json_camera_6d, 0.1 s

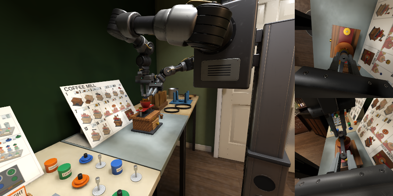R 27 -26 958, -36 62 -70, -90 -5 43, 19. L -15 -24 870, 4 98 19, -87 -6 48, 24. Base. Camera 1227, -4 -98 -19
{"right": {"position": [0.027, -0.026, 0.958], "rotation": [-0.234, -0.782, -0.577, -0.903, -0.046, 0.428], "gripper": 0.019}, "left": {"position": [-0.015, -0.024, 0.870], "rotation": [-0.484, 0.189, -0.854, -0.874, -0.057, 0.483], "gripper": 0.024}, "base": [0.000, 0.000, 0.000]}

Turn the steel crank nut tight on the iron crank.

{"right": {"position": [0.027, -0.026, 0.958], "rotation": [-0.234, -0.782, -0.577, -0.903, -0.046, 0.427], "gripper": 0.014}, "left": {"position": [-0.014, -0.025, 0.870], "rotation": [-0.317, 0.196, -0.928, -0.948, -0.021, 0.319], "gripper": 0.015}, "base": [0.000, 0.000, 0.000]}
